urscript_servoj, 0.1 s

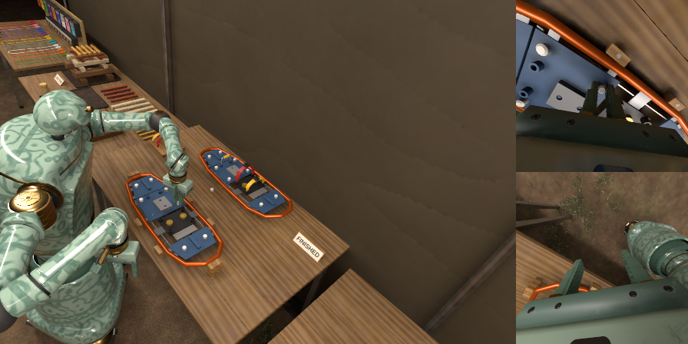R joints 103 89 -71 134 -124 129 97, 359 -372 952, 0 -1 -100, -99 13 0, 66. L joints 105 13 -90 92 125 -109 -9, 504 6 871, -1 0 -100, 84 -54 -1, 14. Torso joints 204. Base. Camera 572 -970 1829, 19 76 -62, 98 -14 12
servoj([1.7983, 1.5518, -1.2314, 2.3351, -2.1688, 2.2558, 1.6975]) # right
rq_move(102) # right
servoj([1.8286, 0.2260, -1.5792, 1.6057, 2.1892, -1.9028, -0.1495]) # left
rq_move(221) # left
set_torso([0.204])
set_base([0.000, 0.000, 0.0000])

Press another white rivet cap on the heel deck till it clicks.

servoj([1.7981, 1.5525, -1.2316, 2.3363, -2.1685, 2.2549, 1.6985]) # right
servoj([1.8359, 0.2267, -1.5764, 1.6067, 2.1961, -1.9064, -0.1472]) # left
rq_move(255) # left
set_base([0.000, 0.000, -0.0003])
